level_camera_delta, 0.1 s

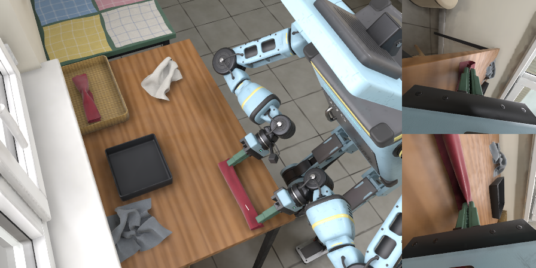R 106 1119 648, -77 55 -32, -51 -84 -20, 2. L 187 1121 450, -77 55 -32, -51 -84 -21, 2. Base. Camera 1148, 0 83 56, 100 0 0

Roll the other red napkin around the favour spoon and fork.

R507503503501500498501 L506502502500500498501 B500500500
